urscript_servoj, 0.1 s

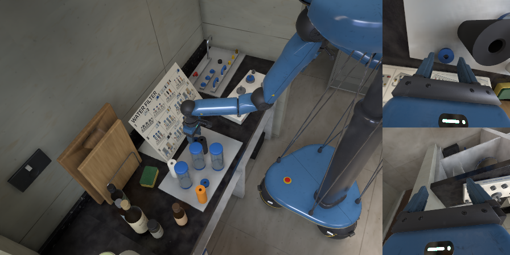R joints -26 -17 126 0 -92 0, 355 -82 912, 27 13 -95, -43 90 0, 94. L joints 60 17 72 0 -89 -26, 310 611 812, 0 0 -100, -56 83 0, 57. Torso joints 751. Base. Camera -513 856 1988, 59 -17 -79, -44 -89 -13
servoj([-0.4537, -0.3042, 2.2063, -0.0020, -1.5990, 0.0036]) # right
rq_move(0) # right
servoj([1.0445, 0.2935, 1.2579, 0.0008, -1.5514, -0.4472]) # left
rq_move(102) # left
set_torso([0.751])
set_base([0.000, 0.000, 0.0000])

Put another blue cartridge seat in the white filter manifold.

servoj([1.0410, 0.2946, 1.2434, 0.0006, -1.5377, -0.4431]) # left
set_base([0.000, 0.000, -0.0005])
